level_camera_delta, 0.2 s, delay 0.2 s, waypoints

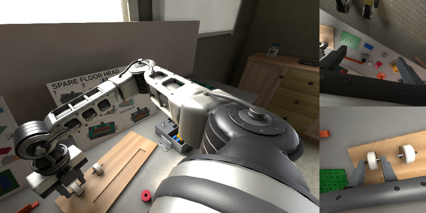R -255 413 178, 0 100 0, 52 0 86, 34. L -269 110 -155, 0 100 0, -51 0 -86, 110. Base. Head -59 35. Camera 454, 0 57 82, 100 0 0

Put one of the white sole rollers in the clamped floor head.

R500500500500501499479 L500500500 B500500500 E501500
